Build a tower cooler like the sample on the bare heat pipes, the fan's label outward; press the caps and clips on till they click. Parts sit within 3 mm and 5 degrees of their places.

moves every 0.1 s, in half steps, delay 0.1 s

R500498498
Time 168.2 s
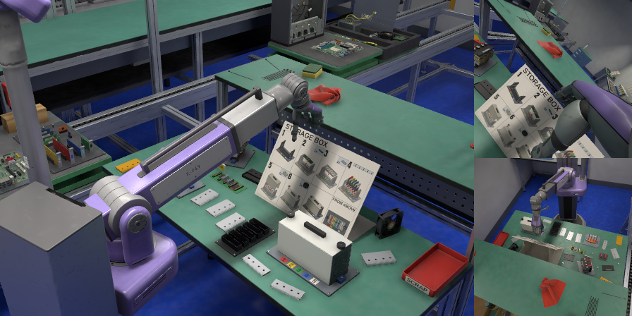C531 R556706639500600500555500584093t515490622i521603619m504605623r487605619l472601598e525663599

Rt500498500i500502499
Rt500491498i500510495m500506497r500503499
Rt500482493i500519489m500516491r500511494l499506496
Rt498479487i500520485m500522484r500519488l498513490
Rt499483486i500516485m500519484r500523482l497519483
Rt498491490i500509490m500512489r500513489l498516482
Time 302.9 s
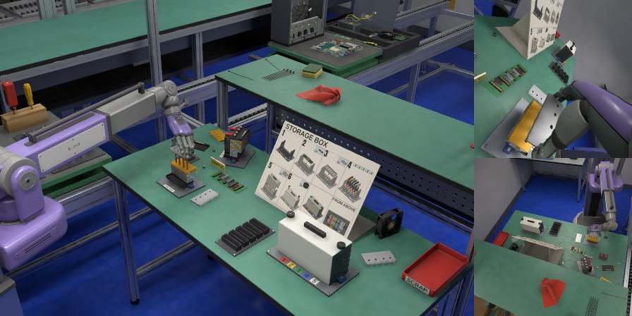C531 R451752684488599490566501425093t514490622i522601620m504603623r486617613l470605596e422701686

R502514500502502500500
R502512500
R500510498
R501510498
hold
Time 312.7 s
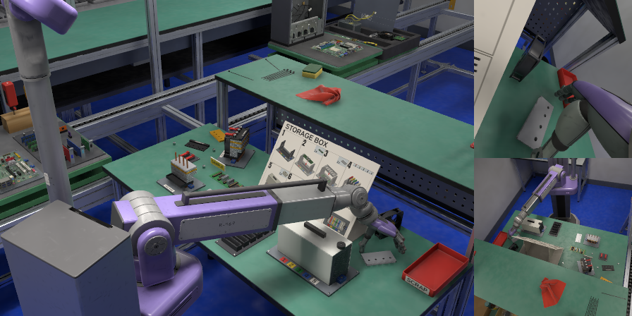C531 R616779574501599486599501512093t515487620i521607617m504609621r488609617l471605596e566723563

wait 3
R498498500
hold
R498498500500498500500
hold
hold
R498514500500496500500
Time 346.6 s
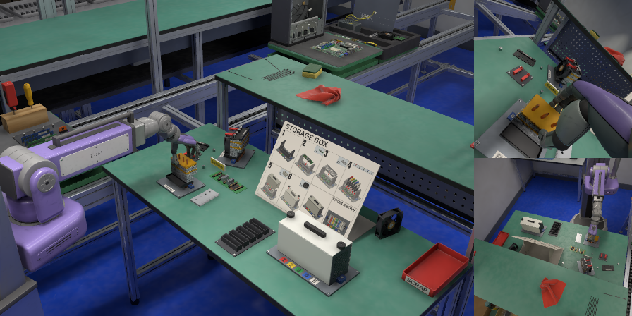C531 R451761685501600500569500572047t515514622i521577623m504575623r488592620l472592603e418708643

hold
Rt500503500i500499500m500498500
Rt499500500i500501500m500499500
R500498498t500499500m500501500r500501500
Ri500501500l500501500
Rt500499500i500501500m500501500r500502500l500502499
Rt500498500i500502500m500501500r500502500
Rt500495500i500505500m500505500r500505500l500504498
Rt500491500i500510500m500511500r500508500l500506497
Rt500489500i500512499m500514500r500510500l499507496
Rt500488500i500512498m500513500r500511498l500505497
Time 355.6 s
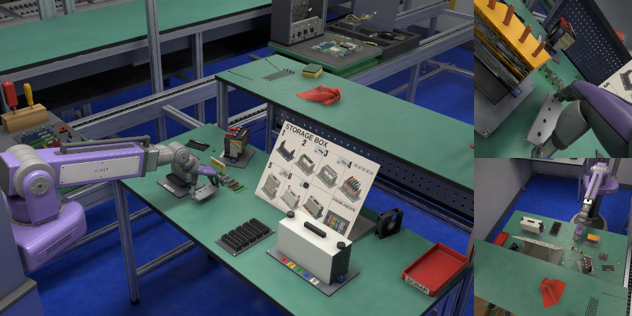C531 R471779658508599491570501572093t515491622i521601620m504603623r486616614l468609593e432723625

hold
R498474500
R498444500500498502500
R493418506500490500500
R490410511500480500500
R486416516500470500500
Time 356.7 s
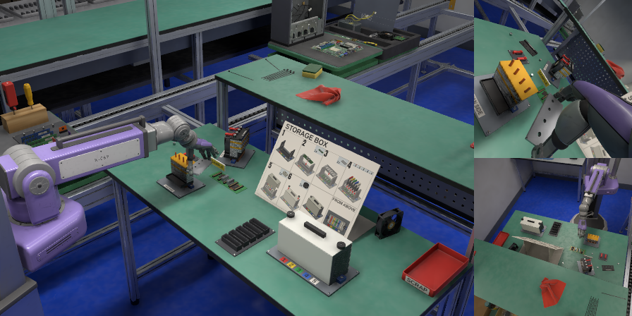C531 R466753665511599495540501592093t515491622i521601620m504603623r486617614l468609593e433701625

R481480523500460502500
R479480522500460500500
R481480521500460500500
R479480522502460501500
R479480524502460501500
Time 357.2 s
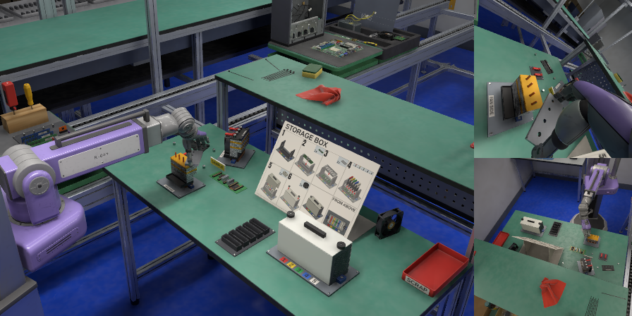C531 R461748671512599498506501600093t515491622i521601620m504603623r486617614l468609593e438697629

R481478521500460500500
R481478521500460500500
R479480522500460502500
R479482522500460502500
R481482521500460500500
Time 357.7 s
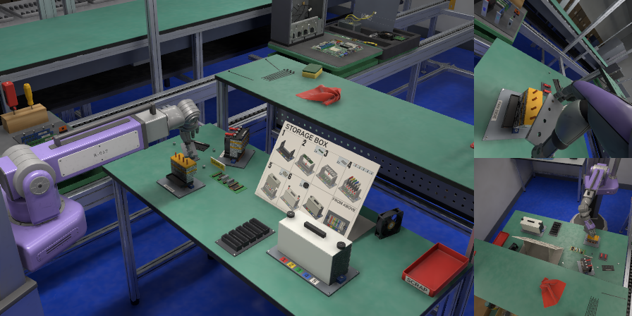C531 R456743677511599503471501596093t515491622i521601620m504603623r486617614l468609593e443694635

R481486521500462500500
R483494521500466502500
R484504519500470502500
R485514514500472502500
R486528512500476500500
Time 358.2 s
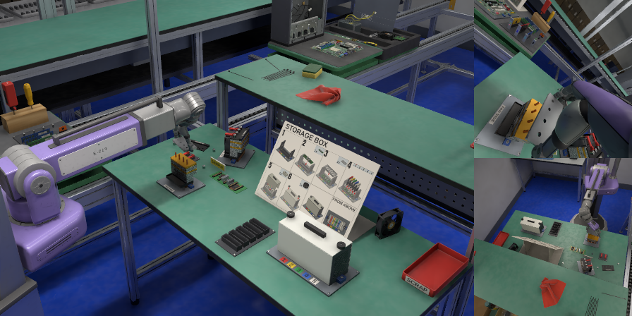C531 R452742682510599506445501584093t515491622i521601620m504603623r486617614l468609593e446693642

R490540509500480500500
R495540505
R499532502500496500500
R500516498
hold
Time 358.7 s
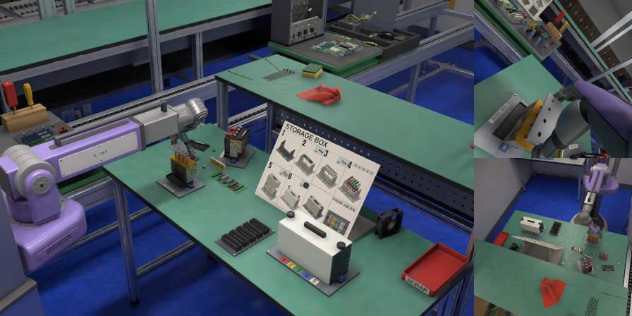C531 R449751685509599507434501575093t515491622i521601620m504603623r486617614l468609593e447700646

hold
hold
R501506498
R501512498502500501500
R501514498
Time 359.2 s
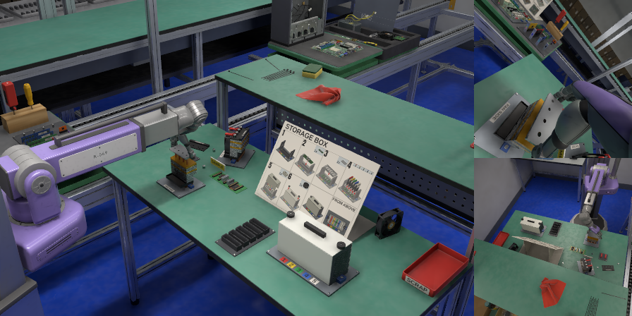C531 R449753685509599508434500575093t515491622i521601620m504603623r486617614l468609593e448702646

R501512498
R500510498
R500510498
hold
hold
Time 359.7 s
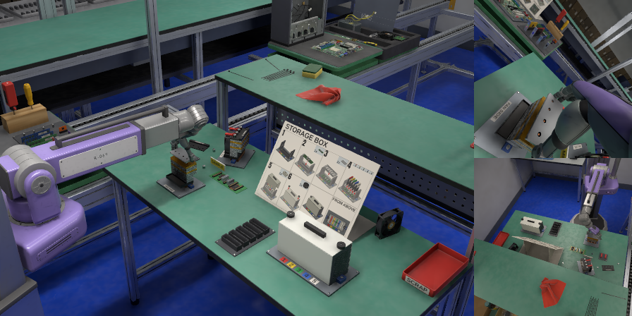C531 R450756684508599508434500575093t515491622i521601620m504603623r486617614l468609593e448704645

hold
R500504498
R500510498
R500512498
R500512498
R500512498
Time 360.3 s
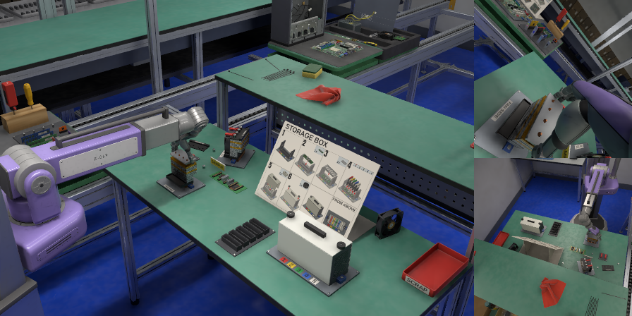C531 R450758684508599508434500575093t515491622i521601620m504603623r486617614l468609593e448706645

R500512498
hold
hold
hold
Rt501507501i500496501r500501499
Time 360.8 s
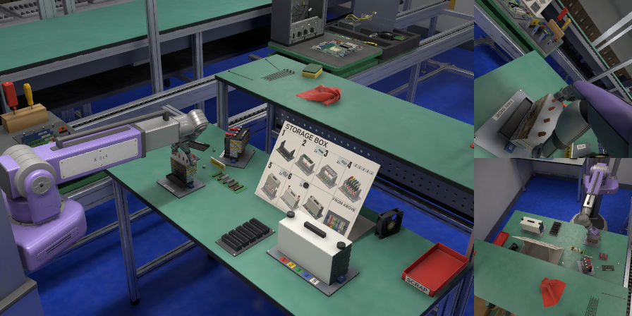C531 R450760684509599508434500575093t514491622i521602620m504603623r486617614l468609593e448708645

Rt500502500i500499500m500499500
Rt500499500i500501500m500501500r500501500
Rl500501499
Rt500499500m500502500r500501500
Rt500499499i500501500r500501499l500502498
Rt500497498i500503498m500503498r500505496l500503497
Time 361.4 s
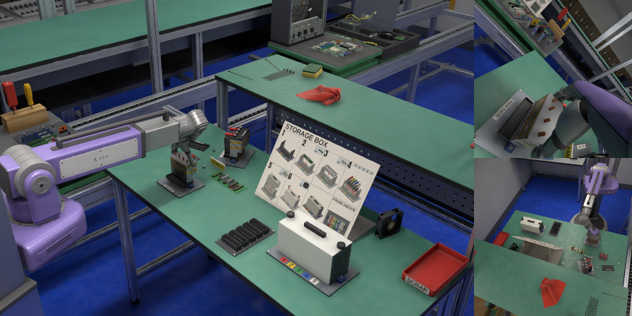C531 R450760684509599508434500575093t514489621i521603619m504604623r486619613l468610593e448708645

Rt500496498i500504498m500504498r500506496l500503497
Ri500505497m500505497r500501499l501502498
Rm500504498r501493504l502500500
Rr501491505l503499501
Rr501492504l502498502
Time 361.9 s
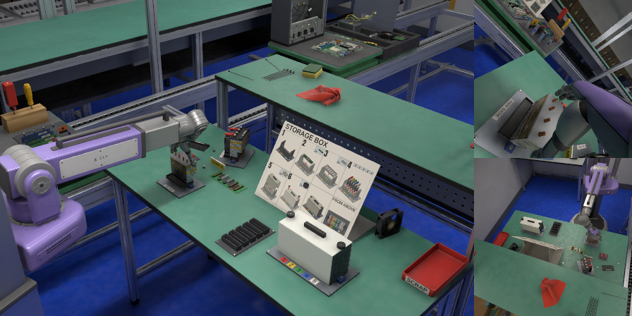C531 R450760684508599508434500575093t514485619i521609616m504611620r487617614l470613590e448708645

Rt501500500l501498502
R500496498r500497501l501497502
R501492498l501497502
R501480498r500499500l500498502
R500468498l500498502
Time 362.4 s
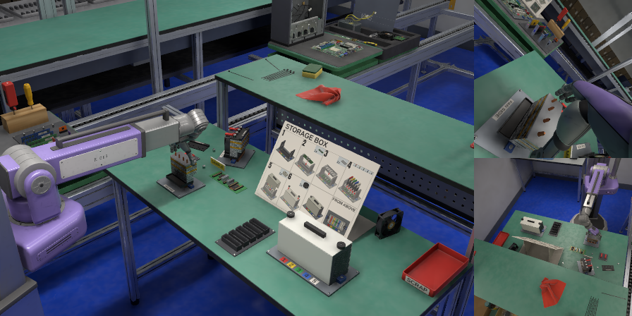C531 R450758684509599508434500575093t515485619i521609616m504611620r487612616l472609593e448706645

R500464498
R500468498
R500480500
hold
hold
